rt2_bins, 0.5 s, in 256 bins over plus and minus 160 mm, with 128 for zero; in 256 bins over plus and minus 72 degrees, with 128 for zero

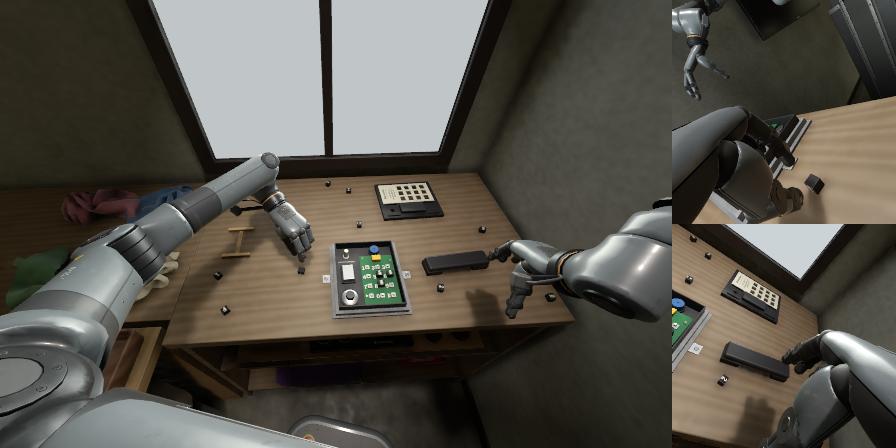R 437 -250 194, 0 0 -100, 100 0 0, 96, tips 17 -13 122, 29 106 123, 6 107 125, -18 107 121. L 512 197 57, -23 -25 -94, 45 83 -33, 12, tips 17 -26 124, 25 -66 125, 6 -44 75, -13 -40 67. Base. Head 11 48. Camera 127 16 641, 65 13 -75, 20 -98 0

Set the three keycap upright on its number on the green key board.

0 128 128 128 128 128 128 0 128 128 128 128 128 128 128 128 128 128 128 128 140 123 126 170 153 177 222 128 128 128 128 128 128 128 128 128 128 128 128 128 128 128 128 128
